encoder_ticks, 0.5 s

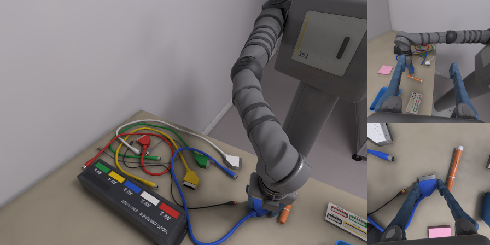R joints 70 -22 -84 40 -144 119 162, 475 176 22, -22 -11 -97, -63 77 6, 46. L joints -4 32 58 135 -103 125 -64, 302 319 332, 45 -84 -29, -86 -49 10, 124. Camera 827 320 579, -41 -67 -62, -85 53 -1
2844,1799,1098,2507,405,3397,3896,46,1999,2411,2713,3589,877,3466,1316,124

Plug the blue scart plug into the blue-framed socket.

2886,1819,1102,2561,421,3443,3902,36,1999,2411,2713,3589,877,3466,1316,124
